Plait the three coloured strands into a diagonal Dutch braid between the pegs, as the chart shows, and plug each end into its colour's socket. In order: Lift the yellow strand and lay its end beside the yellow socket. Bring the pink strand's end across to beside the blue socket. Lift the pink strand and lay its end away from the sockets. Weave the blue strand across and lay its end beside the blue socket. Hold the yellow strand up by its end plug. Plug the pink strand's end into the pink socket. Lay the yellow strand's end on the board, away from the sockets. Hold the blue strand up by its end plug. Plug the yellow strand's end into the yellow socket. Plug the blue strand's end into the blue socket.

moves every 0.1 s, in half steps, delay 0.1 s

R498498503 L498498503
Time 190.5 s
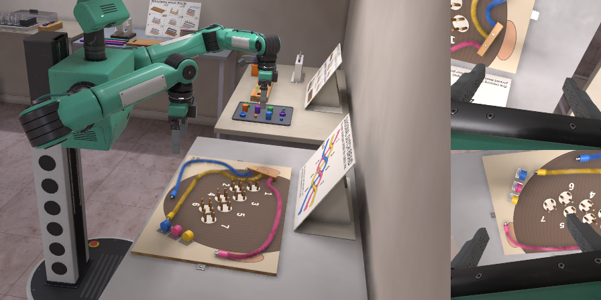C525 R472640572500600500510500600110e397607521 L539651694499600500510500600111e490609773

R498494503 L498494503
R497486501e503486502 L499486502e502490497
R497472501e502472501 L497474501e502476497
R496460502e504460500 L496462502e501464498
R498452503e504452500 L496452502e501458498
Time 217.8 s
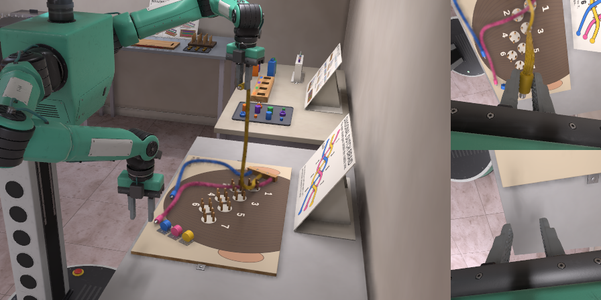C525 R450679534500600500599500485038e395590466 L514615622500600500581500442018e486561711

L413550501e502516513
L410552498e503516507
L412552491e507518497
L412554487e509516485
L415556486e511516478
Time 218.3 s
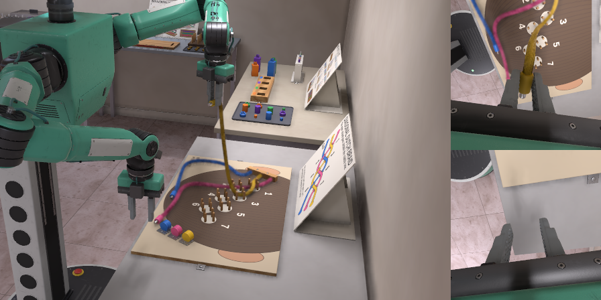C525 R450678534500600500599500485038e395590466 L492629621500600500581500442018e487565714

L418558486e512518472
L425560485499492502500
L436560487499484502500
L443564487500480500500
L449566484498478499500
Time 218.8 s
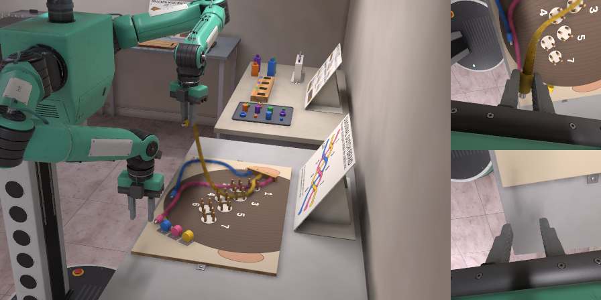C525 R450679534500600500599500485038e395590466 L473645616500600500585501448018e490570706

L457570479498474499500e513530454
L465572472499472502500
L476572467500470500500
L483574462500468500500
L492574458498468499500
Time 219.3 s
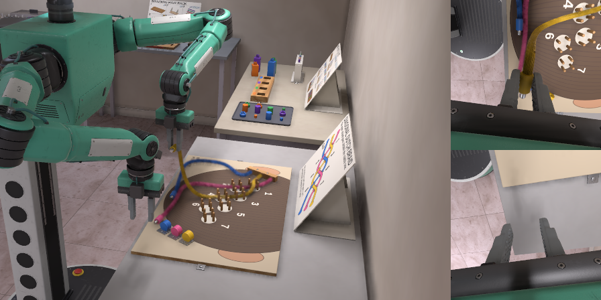C525 R450679534500600500599500485038e395590466 L464664609500600501596500471018e493579693

L502576454498466499500
Re503500499 L510574448498466499500e501554444
L517570445500468500500e497550442
L524566440498468499500e493554445
L530566439498466499500e491556445
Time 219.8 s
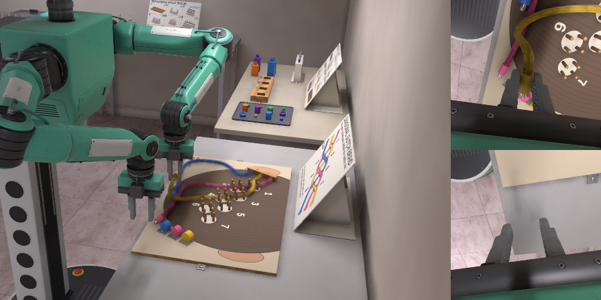C525 R450679534500600500599500485038e395591466 L466684595500600501600500501018e494593678

L537562438498466499500e488552446
R498498503 L542562439498468499500e485554447
L544558442498470499500e483550450
L542558450498470499500e481550454
L536552459498474499500e481546458
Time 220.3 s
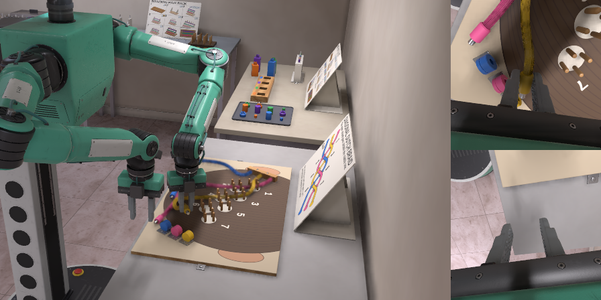C525 R450679534500600500599500485038e395591466 L476701578499600501595500530018e491607664

L531548467498476499500
L523540481498478499500
L514530492498482499500
L505514499498490499500
hold
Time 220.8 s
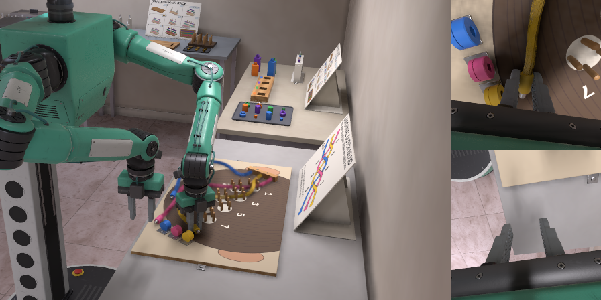C525 R450678534500600500599500485038e395591466 L483713572500600500588500548018e487617657

L499498502
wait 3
R500498504 L500496504
L499496506
hold
hold
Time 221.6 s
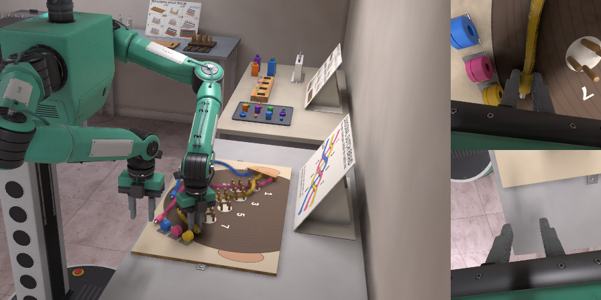C525 R451678534500600500599500485038e396591466 L483713572500600500587500548018e487618657

hold
L499498502500498500515
hold
hold
hold
L498488503
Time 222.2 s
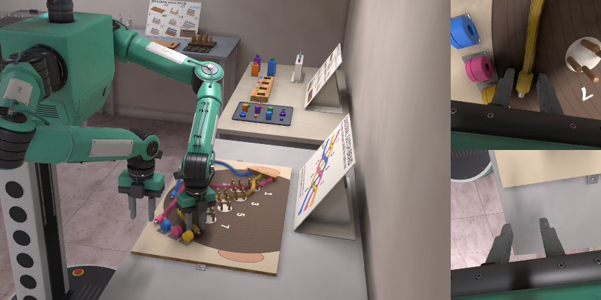C525 R451678534500600500599500485038e396591466 L483713572500600500587500549033e487618657

L498468503
L498450508501502498506
L493440515500506500500e513460510
L487450529500514500500
L477472549500524500500
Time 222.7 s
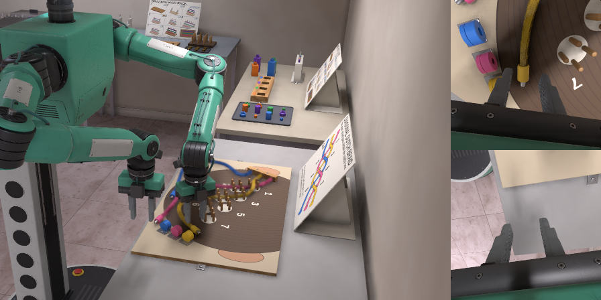C525 R451678534500600500599500485038e396591466 L482702574500600500588500547039e489612659

L470490561500532500500
L468494560500536500500
L465496551502536501500
L461498542502536501500
L458498531500536500500e503490511
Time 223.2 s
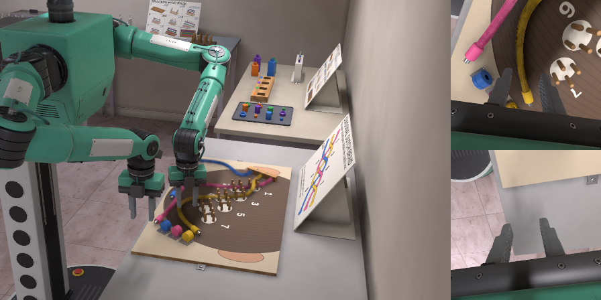C525 R451678534500600500599500485038e396591466 L474700588500600500598500519039e492607670

L457498521500538500500e501488498
L457498509500538500500
L454498498500536500500
L450496486500536500500
L448496478502536501500
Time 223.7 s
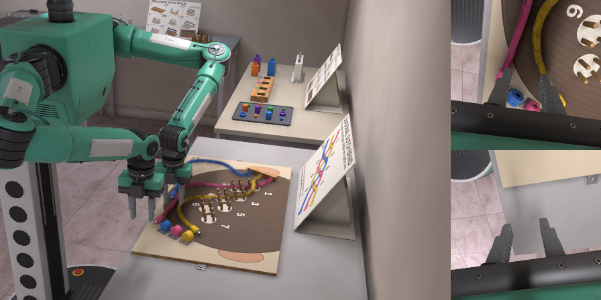C525 R451679534500600500599500485038e396591466 L463700590500600500599500485039e493604670

L454498475502532501500
L465498477500524500500
L477498484498516499500
hold
hold
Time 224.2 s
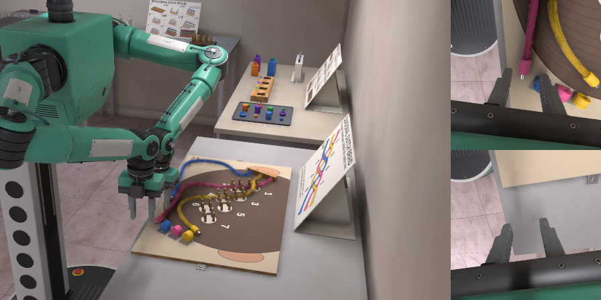C525 R451679534500600500599500485038e396591466 L454700584500600500593500463039e491605661

hold
L498514503
L498532503
L498548503500502500500e493526489
L500552504
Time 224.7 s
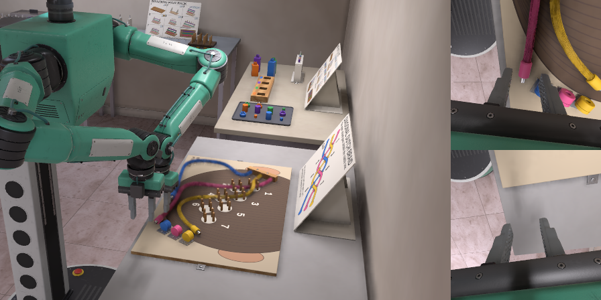C525 R451678534500600500599500485038e396591466 L454704585500600500593500463039e490607661

L499544502
L499532502500500500500
L498516503
hold
hold
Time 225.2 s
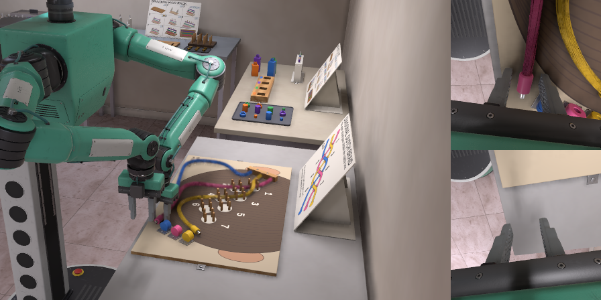C525 R451678534500600500599500485038e396591466 L454713585500600500593500462039e489613659

L499498502500500500496
hold
hold
hold
L497498501500500500466
hold
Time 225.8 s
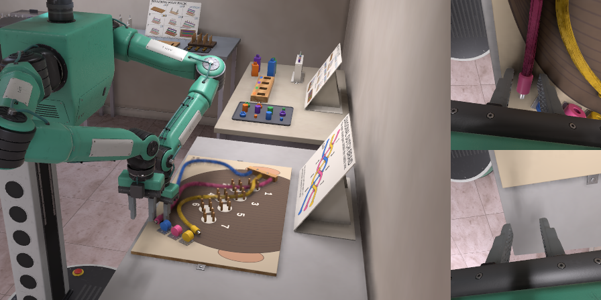C525 R451679534500600500599500485038e396591466 L455713585500600500593500462035e489613659

hold
hold
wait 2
L505480508498500499500
L515462514
L537446527498502499500
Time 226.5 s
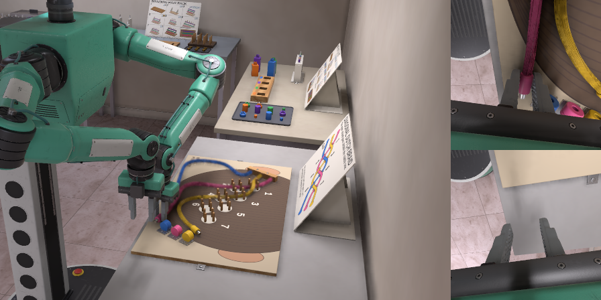C525 R451679534500600500599500485038e396591466 L455711586500600500593500462018e489612660

R499498506 L558440539
R502502524 L572438548500504500500e520446568
R505508545 L574442551500504500500e515448568
R510514573 L573440549500504500500e511450567
R512520593 L570436547500504500500e508452565
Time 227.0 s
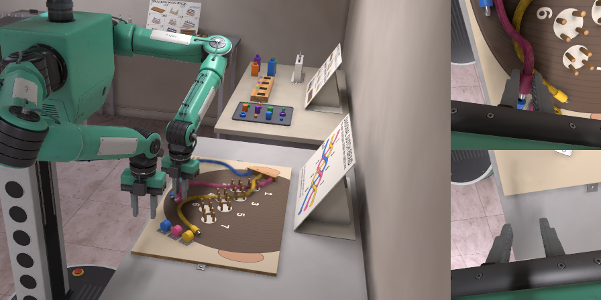C525 R452680540500600500599500485038e401591468 L472696596500600499591499459018e494600675

R513522606498500499500e624516554 L570430547500506500500e503448560
R513524606e620522565 L567430547500506500500
R514522609e615526573 L568426546500506500500
R512524608e604532579 L566432546
R513522606e595532583 L567432545501504498500
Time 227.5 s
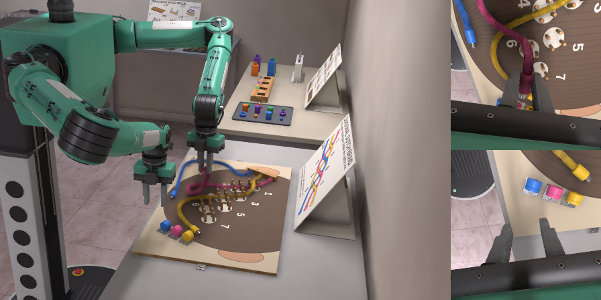C525 R455686568500600499599500485038e431596483 L490678608500600499589500455018e494586692

R515522607e588534590 L568430546501506498500
R515522607e580532592 L567430547
R514524609 L567430547500504500500
R515524607 L567430545500504500500
R515524607 L567430545500506500500
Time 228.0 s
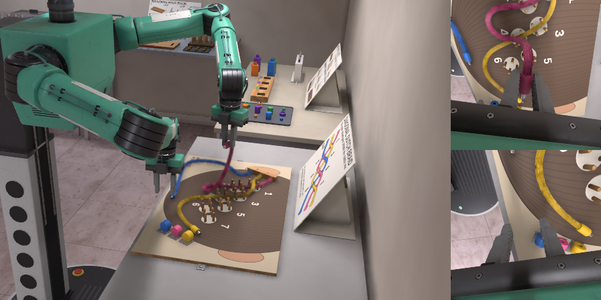C525 R459693596500600500599500484038e454604507 L508660620500600499587499451018e491577706

R514522604 L567430545500506500500
R513522599e538528600 L567432545
R511518583 L568430543501504498500
R507512558 L568430543503506499500e492478509
R501504529 L566430542e492478505
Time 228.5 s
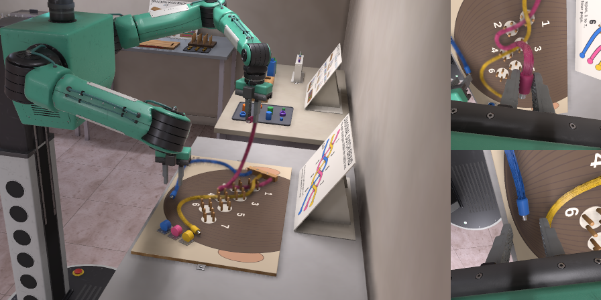C525 R463699622500600500599500484038e465613532 L527642632500600499585499447018e488572715

R500500507 L564430541500504500500e493480503
L566428542500506500500
L566430542501506498500
L566432542501504498500
L562434540501504498500
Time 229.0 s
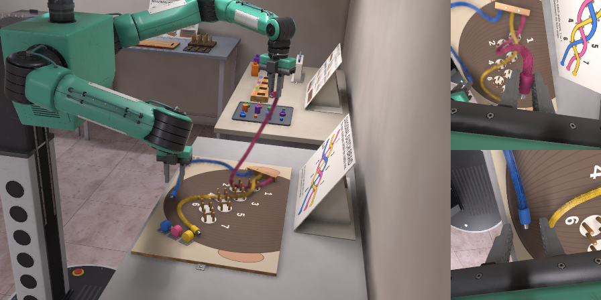C525 R463699624500600500599500484038e466614536 L545624643500600499582500443018e486566717

L549446532
L533462522501502498500e502488480
L515480509
L502490501
hold
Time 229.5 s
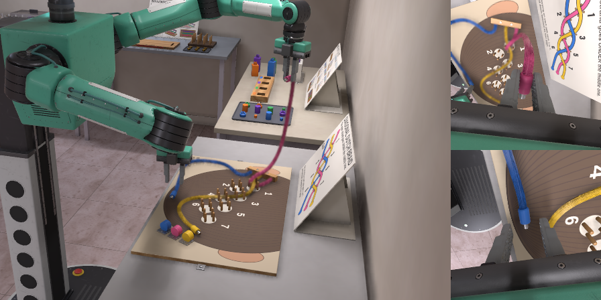C525 R463699624500600500599500484038e466614536 L555614650500600500581500442018e486563714

R498498499498500499500
hold
hold
R497500498
hold
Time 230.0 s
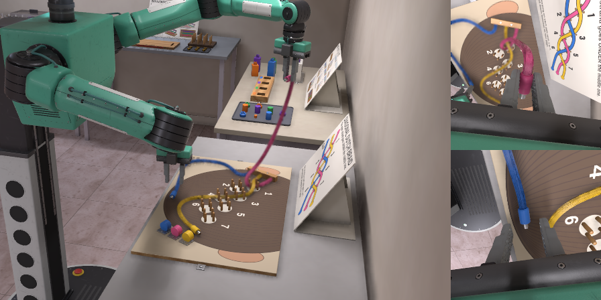C525 R464699624500600499599500484038e466614536 L555614650500600500581500442018e486563714

L498498496
L496498495
hold
hold
hold
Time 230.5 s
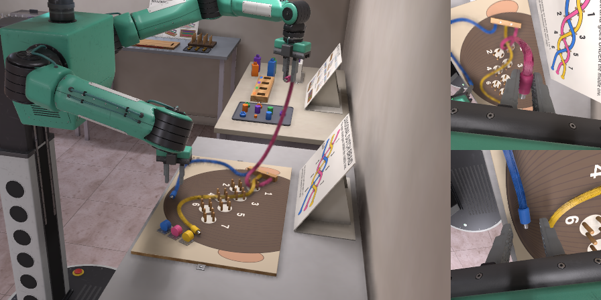C525 R463699624500600499599500484038e466614536 L555614649500600500581500442018e486563714

hold
hold
hold
hold
hold
R497514501502502501500
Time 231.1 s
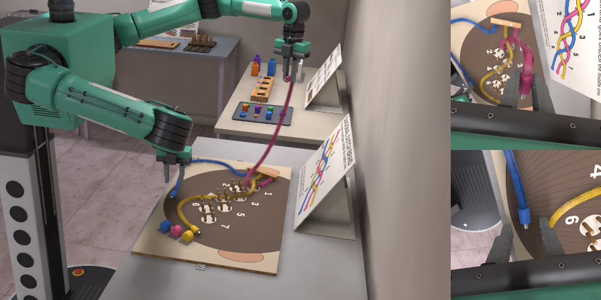C525 R463699624500600499599500484038e466614536 L555614649500600500581500442018e486563714

R497532501
R496546500500504500500
R496548502501504498500
R496542502501504498500
R496532500
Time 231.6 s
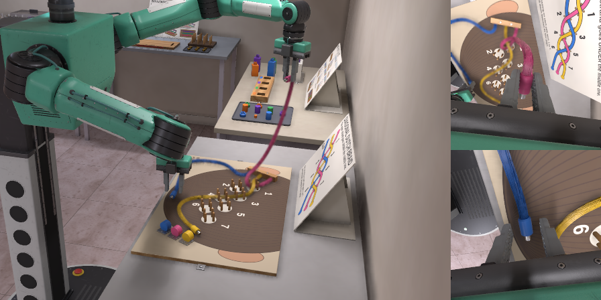C525 R463709624500600500598500482038e465620537 L555614649500600500581500442018e486563714

R496516500500502500500 L497498498
R498504499
hold
R498498499500500500496
hold
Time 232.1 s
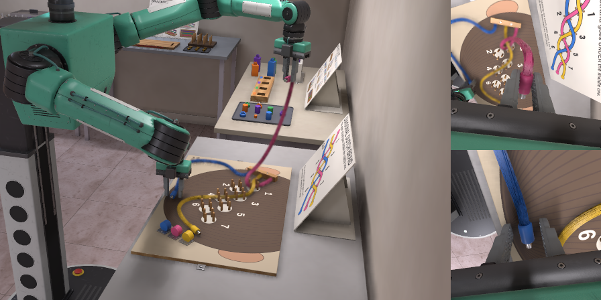C525 R463712624500600500598500480038e464623538 L555614649500600500581500442018e486563714

hold
hold
R498498499500500500466
hold
hold
hold
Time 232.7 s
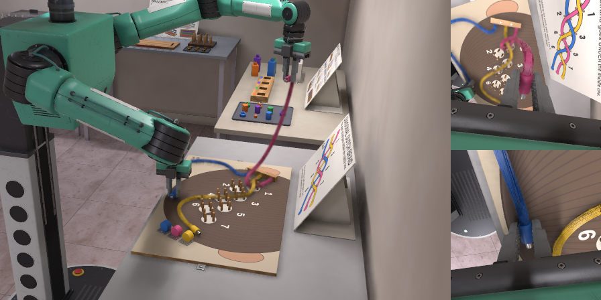C525 R463712625500600500598500480017e464622538 L555614649500600500581500442018e486563714

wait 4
R496500495
hold
hold
hold
R501482498
R505460499501500498500
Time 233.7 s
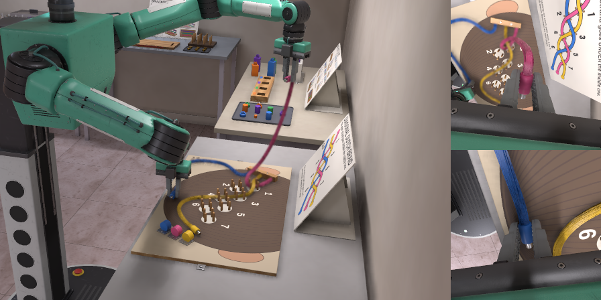C525 R463712624500600500598500480017e464622538 L555614649500600500581500442018e486563714

R518434501501502498500
R528414503500506500500
R535404504500510500500
R537402504500512500500e510440492
R536400503500512500500e509438493
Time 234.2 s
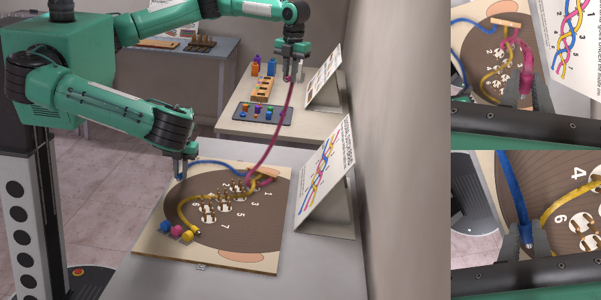C525 R470692625500600500597500475017e466612536 L555614649500600500581500442018e486563714

R534400502500512500500
R532400501500510500500
R533400499500508500500
R533398496500508500500
R530398497500510500500
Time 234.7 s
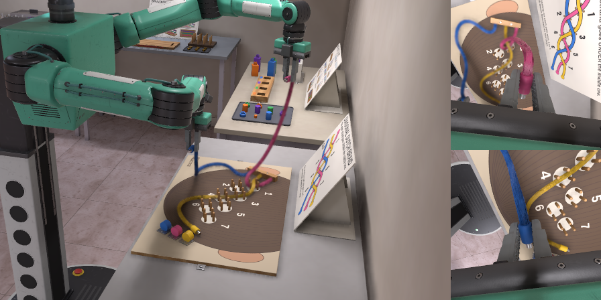C525 R479666625500600501594500467017e468597534 L555614649500600500581500442018e486563714

R530396497500510500500
R530396497500510500500
R528398496498512499500
R526398495498512499500
R527398498500512500500
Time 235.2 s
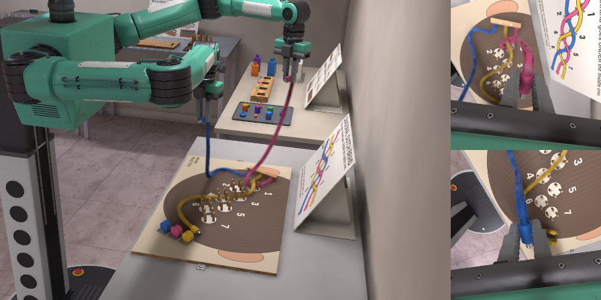C525 R487639625500600500590500457017e467583533 L555614649500600500581500442018e486563714

R527406498500512500500
R528412500500512500500
R530418504500512500500
R531420507500512500500
R532426505501512498500
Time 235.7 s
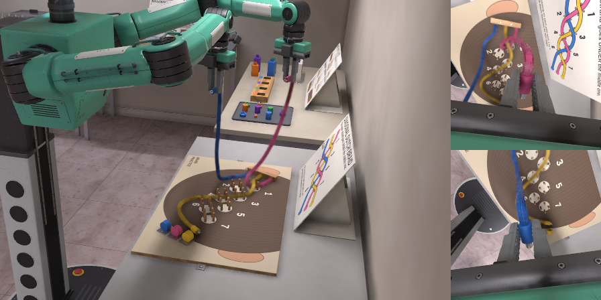C525 R496615625499600501585501448017e466570536 L555614649500600500581500442018e486563714

R534434502499510497500
R536446498498510499500
R534462495
R531478491
R531492488
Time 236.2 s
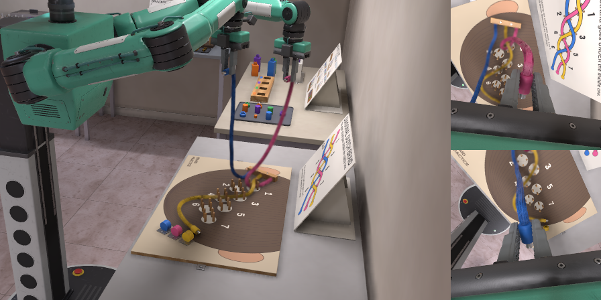C525 R505602625500600500581500441017e465563542 L555614649500600500581500442018e486563714

R530502481
R531514472
R529522464
R528530456
R528536449e499520471
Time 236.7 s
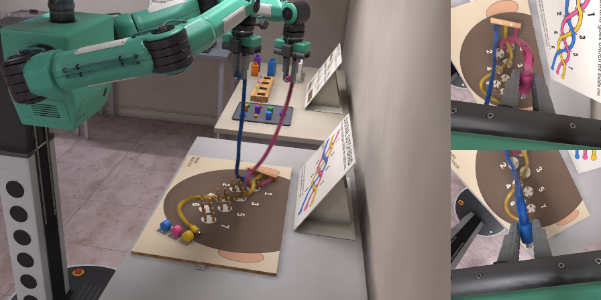C525 R514605619500600500581500442017e466565541 L555614649500600500581500442018e486563714

R526540441
R519546437
R511552434
R507556434
R502564434
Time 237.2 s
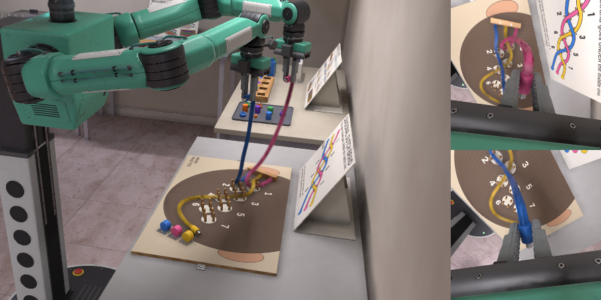C525 R520617604500600500581500441017e464571531 L555614649500600500581500442018e486563714

R501568436
R500572437
R502574438
R505576440
R509582438502500501500
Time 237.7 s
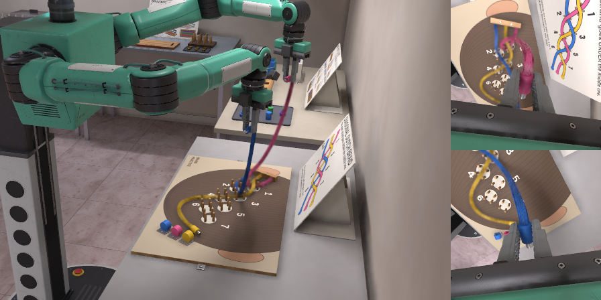C525 R522636587500600500581500441017e460581518 L555614649500600500581500442018e486563714

R512584433
R514584429
R516580430
R517574433
R518566439
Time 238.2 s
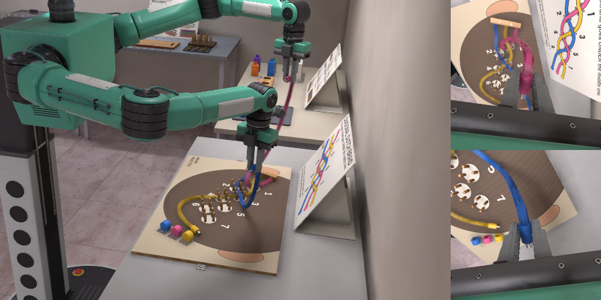C525 R526659569499600501581501441017e456593509 L555614649500600500581500442018e486563714

R515560444
R511546455
R508530467
R502512485
hold
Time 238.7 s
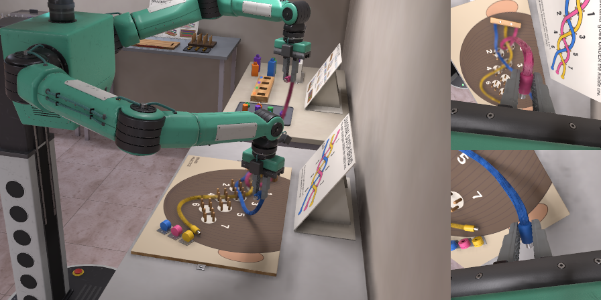C525 R530672557500600501581501441017e453600505 L555614649500600500581500442018e486563714

hold
hold
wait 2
R499498502
hold
hold
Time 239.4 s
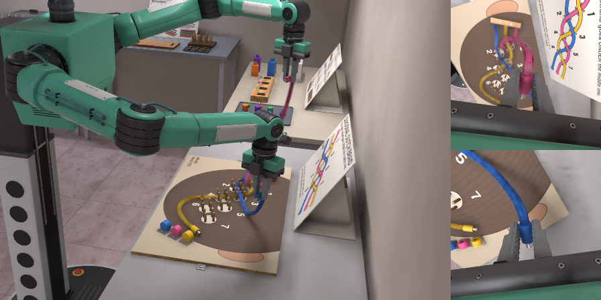C525 R530672557500600501581501441017e453601505 L555614649500600500581500442018e486563714

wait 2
L483488494
L465478488
L444466480
L428462473
L419462468e489476507
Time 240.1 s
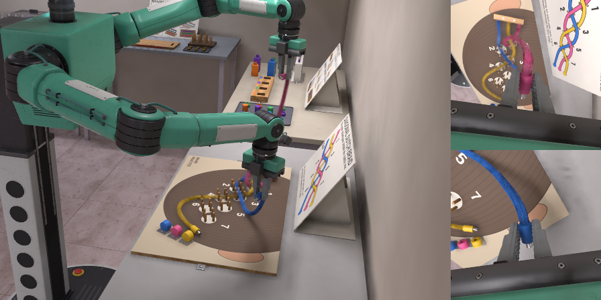C525 R530672558500600501581501441017e453601505 L549611647501600500581499442018e485561716

L419470468e489474503
R497498501 L424476468e490478501
L425484469e493484500
L427494475
L429500478
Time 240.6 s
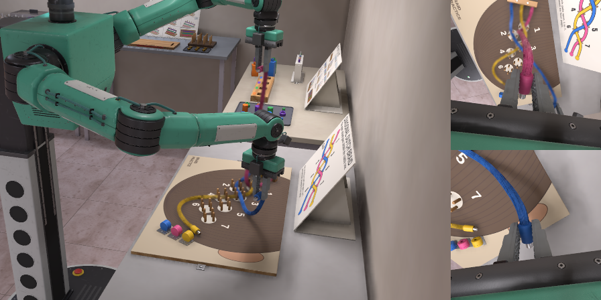C525 R530672558500600501581501441017e453601505 L529604638501600500581499442018e481554719

L433510483
L438518484
L443528487e501504503
L450536491e502506501
L453544497e503512507
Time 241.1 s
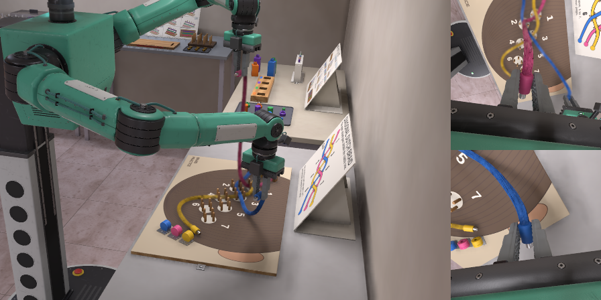C525 R530672558500600501581501441017e453601505 L513608633500600500581500442018e480554721

L456550504e505520510
L462556512e504524516
L466562522e501528522
L468568530e500532528
L471572536e498534531
